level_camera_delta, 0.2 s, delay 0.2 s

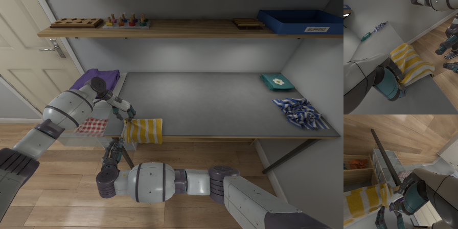R -295 662 377, 9 0 100, -75 66 7, 29, tips 22 33 153, 30 82 155, 6 82 154. L -293 657 547, -7 100 -1, -100 -7 -1, 29, tips 22 -33 153, 30 -82 155, 6 -83 155. Base. Head 0 49. Camera 1493, 0 75 66, 100 0 0

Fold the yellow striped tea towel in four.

R502501482500500501501t500500500i500500500m500500500 L484495500500500502501t500500500i500500500m500500500 E500499
